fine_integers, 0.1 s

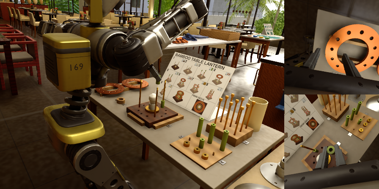R 324 -49 991, 50 -39 -77, -62 -79 0, 18. L 261 396 832, 0 0 -100, 100 2 0, 60. Base. Camera -325 -745 1297, 58 72 -38, 79 -61 7
32399,-4942,99120,26110,-9038,9452,1754,26051,39566,83217,21919,22451,-17,6046,0,0,0

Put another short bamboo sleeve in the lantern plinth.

32485,-4994,98419,26103,-9051,9451,0,26049,39564,83214,21920,22453,-19,6046,11,3,2
